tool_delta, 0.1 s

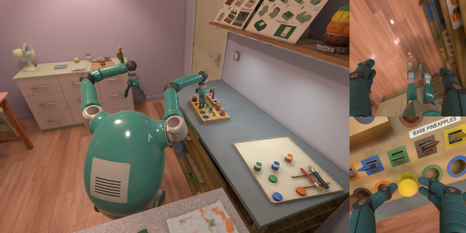R 214 727 1238, 3 100 -2, -2 -2 -100, 43, tips 0 -31 145, 12 29 146, -12 30 147. L -290 649 1207, 0 100 0, 98 0 -21, 126, tips 0 75 145, 12 -74 147, -12 -74 147. Base. Camera 796, 1 56 83, 100 -1 0

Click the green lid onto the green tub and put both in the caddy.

R514530479500500507503t500498501i500502500m500501500 L500500499500500500500
